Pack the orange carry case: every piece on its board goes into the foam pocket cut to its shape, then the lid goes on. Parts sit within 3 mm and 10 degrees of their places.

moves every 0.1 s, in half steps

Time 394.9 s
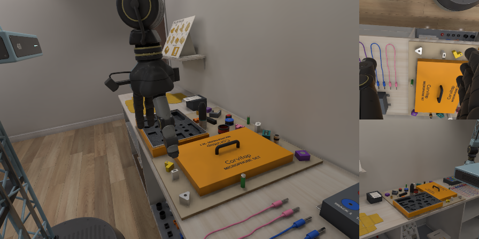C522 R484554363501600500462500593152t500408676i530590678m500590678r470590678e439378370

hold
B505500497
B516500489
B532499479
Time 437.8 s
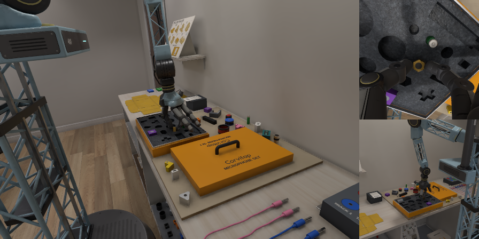C522 R486602477506600497578494438021t500477676i530623658m500521679r470624657e465422508

Rt500502500m500494500
Rt500503499i500499500m500494498r500499500
Rt500503498i500496504m500493497r500497503
R500500498t500504498i500494505r500495504
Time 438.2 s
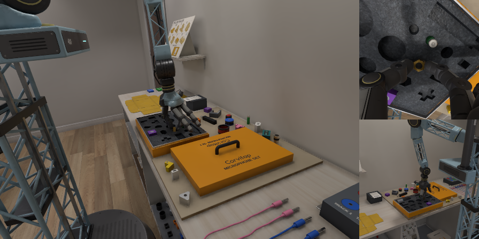C522 R486602477506600497578494438018t500478676i530623658m500519679r470622660e465422508

R500498498i500492506r500496503
R498496496i500492506m500495498
R498496494i500493505r500495504
R498496494i500493505r500494504
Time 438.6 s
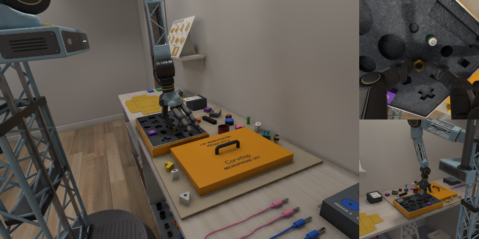C522 R486601476506600497578494438018t500478676i530614665m500519679r470616664e464422508

R500498494
R500498494
R498498494t500503499i500498501m500494498r500496502e504498496
hold
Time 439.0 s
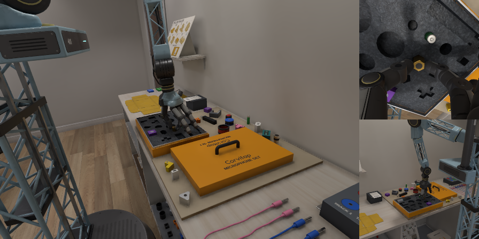C522 R485601475506600497579494438018t500478676i530609669m500519679r470610668e464422508

R500500500
hold
hold
hold
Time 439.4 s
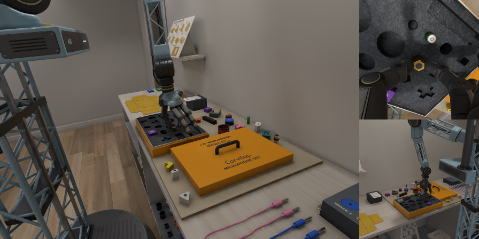C522 R485601475506600497579494438018t500478676i530608669m500519679r470607669e465421507

R498504500498500504500
R502506502494500508500t500502499m500496498
Rt500501500m500498500
Rt500499500m500501500
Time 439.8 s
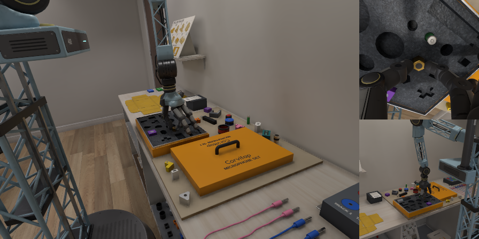C522 R486602475502600495579495438018t500478676i530608669m500519678r470607669e471420501

R498498502
Rt500499500m500501500
Rt500499500m500501500
Rt500497500m500503500
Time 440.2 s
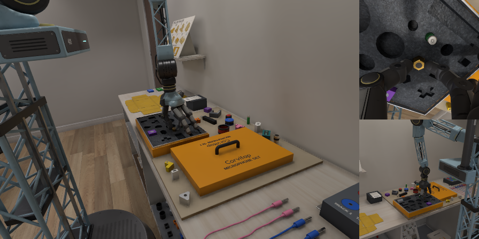C522 R486602476502600495579495438021t500477676i530608669m500521679r470607669e471420501

hold
Ri500505497m500503500r500506497
Ri500511493r500511493
Ri500513491m500500499r500512491
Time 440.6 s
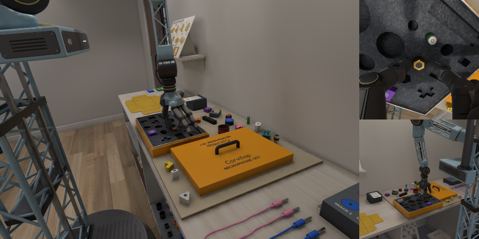C522 R486602476502600495579495438027t500474676i530613666m500524679r470613666e471420501

Ri500510492r500510492
Rr500507494
Ri500503497
Ri500504496r500502498
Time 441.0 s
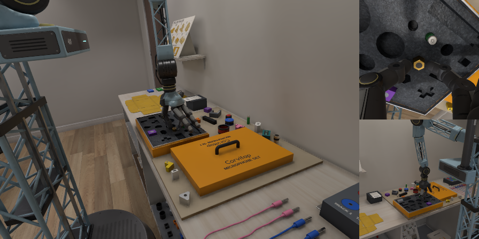C522 R486602476502600495579495438026t500474676i530621661m500523678r470623658e471420501

R500496500t500498500m500502500
R504480500t500495500m500506500
R510462500500498502500t500492500i500503497m500509500
R524466501500490502500t500489500m500511500
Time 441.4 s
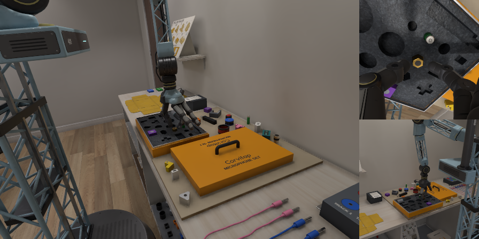C522 R487598476502600495579495439035t500470676i530620661m500528678r470624657e473415497

R540478500502484500500t500488500m500511500
R544484504502482500500t500488500i500503497m500511500
R546486506500480502500t500490500m500510500
R550490502500478502500i500503497
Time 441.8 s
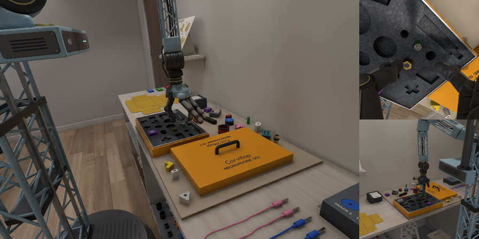C522 R494594477502600496585496448058t500459676i530619662m500540678r470624657e482409482

R556496501502474500500i500506495e565498393
R552498504502472500500e552508410
R546500506502472502500i500505496e543510422
R550500504502472502500i500503497e539512424
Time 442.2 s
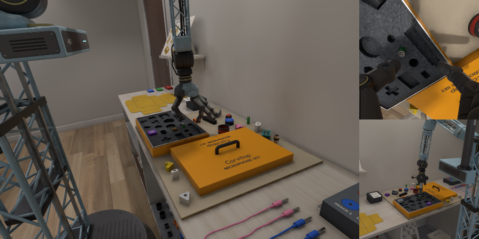C522 R507593477503600496595496468067t500454676i530623658m500544678r470624657e494410461

R562500503504468500500e538518420
R572500505504462500500e540526410
R576502505502460502500e542534402
R582502506502456502500e539544398
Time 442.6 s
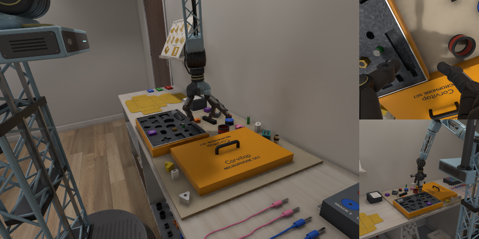C522 R522593478502600498600497495067t500454676i530624657m500544678r470624657e503416442

R588504506502452502500e536554402
R592506508502452502500e532564408
R590518508504456502500e530580421
R580534506504464500500e524582447
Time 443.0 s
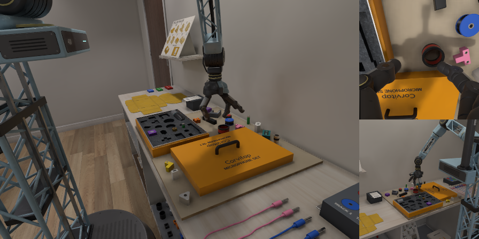C522 R541595480500600500596500529067t500454676i530625657m500545678r470624657e510430422

R550542504502480498500
R520538503
R504524502500498498500
hold
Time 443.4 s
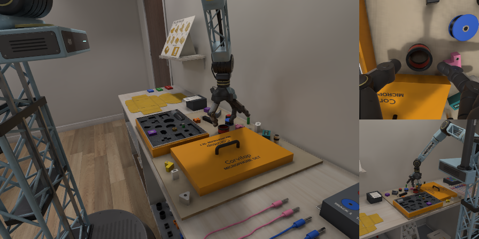C522 R548602480500600501592499538067t500454676i530625657m500545678r470624657e513441419

hold
hold
hold
hold
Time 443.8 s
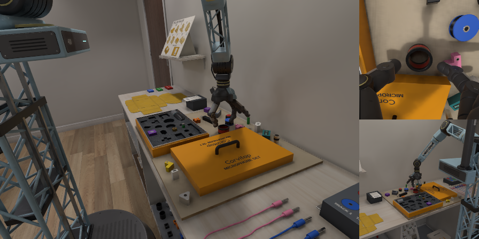C522 R548602480501600501592499538067t500454676i530625657m500545678r470624657e512441420

R500512500
R500526500t500502500m500498500
R498532500
R498526500t500503500i500496504m500496500r500496503
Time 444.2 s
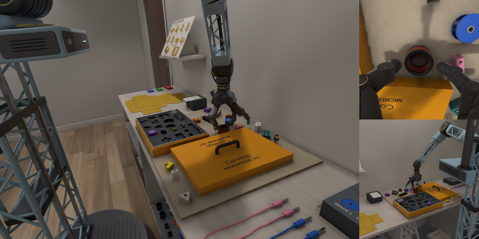C522 R548606480501600501592499538066t500454676i530625657m500544678r470624657e513444420

R498514500t500503500i500501500m500498500r500501500
Rt500506500m500495500
Rt500508500m500492500
Rt500511500m500490500
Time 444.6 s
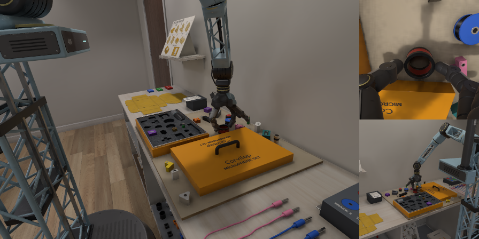C522 R548609480501600501592499538056t500460676i530624657m500539678r470625657e513446421

R500500500t500501500m500494500
Rt500502499i500499501m500497499r500497502
Ri500497503r500494505
R500496500i500496504r500493506
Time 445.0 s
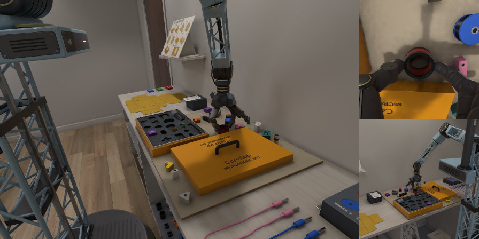C522 R548609480501600501592499538054t500461676i530623659m500538678r470621660e513446421

R498476502i500496503
R492452502i500497503m500496499r500494505
R474438509500492500500e490438500
R453436518500478500500
